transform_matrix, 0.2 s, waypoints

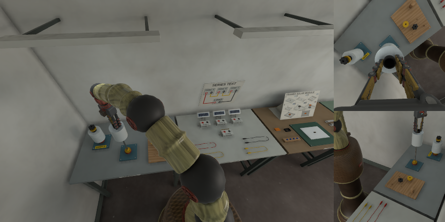R 661 322 423, -1 0 -100, -77 -64 1, 38. Camera 57 170 1102, 65 -23 -73, -33 -94 1
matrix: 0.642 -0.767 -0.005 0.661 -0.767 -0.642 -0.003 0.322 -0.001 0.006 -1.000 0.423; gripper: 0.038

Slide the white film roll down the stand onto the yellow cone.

matrix: 0.642 -0.767 -0.005 0.660 -0.767 -0.642 -0.003 0.322 -0.001 0.006 -1.000 0.416; gripper: 0.028
